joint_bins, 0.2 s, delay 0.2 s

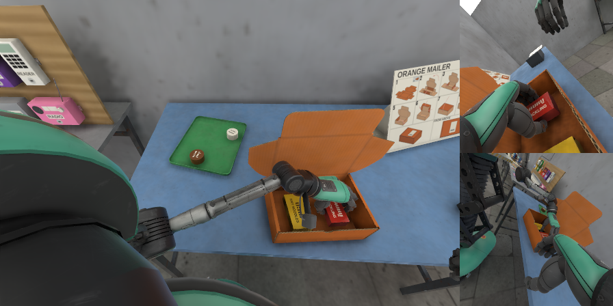R joints 7 59 -5 96 108 -85 -81, 381 -311 132, 0 20 -98, 3 98 20, 57, tips 15 11 124, 21 83 125, 4 83 125, -13 84 122, -27 86 109. L joints 16 13 -36 99 38 -49 -24, 453 -60 51, 17 -25 -95, -53 79 -30, 47, tips 16 -18 124, 21 -80 125, 4 -80 125, -13 -80 122, -27 -78 109. Torso joints 325. Base. Head 33 46. Camera 89 44 580, 55 38 -74, 54 -84 -3

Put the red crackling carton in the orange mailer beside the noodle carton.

128 128 128 128 128 128 128 152 128 128 128 128 128 128 128 128 128 128 128 128 128 128 128 128 128 128 128 128 129 128 87 128 128 128 128 128 128 128 128 128 128 128 128 128 128 128 128 128 128 128 128 128
